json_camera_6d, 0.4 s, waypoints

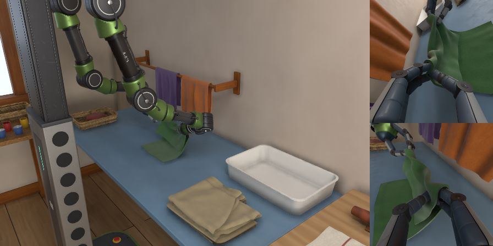R -1 36 1707, -12 9 99, 96 -25 14, 0, tips 0 -6 146, 12 3 148, -12 4 147. L -118 -27 1853, 82 54 -19, -57 80 -17, 0, tips 0 4 141, 12 -6 144, -12 -5 144. Base. Camera 811, -3 -93 -38
{"right": {"position": [-0.001, 0.036, 1.707], "rotation": [-0.264, -0.963, 0.058, 0.957, -0.253, 0.143], "gripper": 0.000, "thumb": [0.000, -0.006, 0.146], "index": [0.012, 0.003, 0.148], "middle": [-0.012, 0.004, 0.147]}, "left": {"position": [-0.118, -0.027, 1.853], "rotation": [-0.062, -0.248, -0.967, -0.572, 0.802, -0.169], "gripper": 0.000, "thumb": [0.000, 0.004, 0.141], "index": [0.012, -0.006, 0.144], "middle": [-0.012, -0.005, 0.144]}, "base": [0.000, 0.000, 0.000]}

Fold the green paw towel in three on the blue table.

{"right": {"position": [-0.002, 0.036, 1.706], "rotation": [-0.264, -0.963, 0.057, 0.956, -0.254, 0.144], "gripper": 0.000, "thumb": [0.000, 0.023, 0.127], "index": [0.012, -0.022, 0.133], "middle": [-0.012, -0.019, 0.133]}, "left": {"position": [-0.119, -0.027, 1.852], "rotation": [-0.063, -0.248, -0.967, -0.572, 0.803, -0.168], "gripper": 0.000, "thumb": [0.000, -0.014, 0.130], "index": [0.012, 0.010, 0.136], "middle": [-0.012, 0.011, 0.136]}, "base": [0.000, 0.000, 0.000]}
